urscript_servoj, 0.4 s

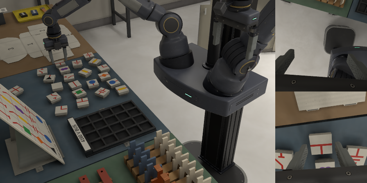R joints 29 44 -19 64 -1 60 61, 470 -567 43, 0 1 -100, -98 21 0, 57. L joints -16 -14 -8 91 -23 105 3, 282 320 395, 0 0 -100, 0 -100 0, 110. Torso joints 586. Base. Camera 1010 849 850, -48 -66 -57, -80 60 -4
servoj([0.5076, 0.7696, -0.3398, 1.1246, -0.0186, 1.0429, 1.0586]) # right
rq_move(124) # right
servoj([-0.2779, -0.2498, -0.1362, 1.5850, -0.3942, 1.8374, 0.0482]) # left
rq_move(0) # left
set_torso([0.586])
set_base([0.000, 0.000, 0.0000])

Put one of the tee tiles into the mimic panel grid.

servoj([0.5319, 0.7944, -0.3095, 1.1267, -0.0389, 1.0124, 1.0742]) # right
rq_move(170) # right
servoj([-0.2778, -0.2488, -0.1367, 1.5866, -0.3940, 1.8352, 0.0485]) # left
